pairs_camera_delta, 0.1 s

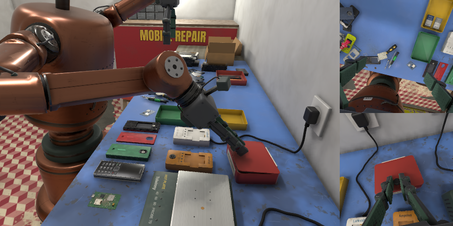R 175 82 576, 69 65 32, -2 46 -89, 17. L 0 -277 863, -1 89 46, -14 45 -88, 138. Camera 409, 0 -89 -46

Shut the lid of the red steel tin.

R: position x=-1 y=+2 z=+1 rotation rx=-0.1 ry=+0.2 rz=-0.4 grip=-3
